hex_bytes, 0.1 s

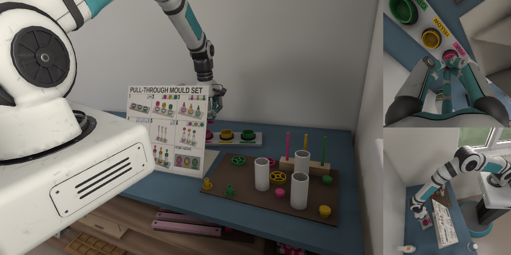R 21 381 898, 1 100 0, -94 1 35, 9, tips 0 -12 146, 11 -4 145, 7 10 146, -8 10 146, -13 -4 146. Base. Camera 495, -6 42 90, 99 13 0

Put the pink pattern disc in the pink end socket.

7EC84F85C7FC80E7F8FFF800800800800800800800800800800800800800800800800800800
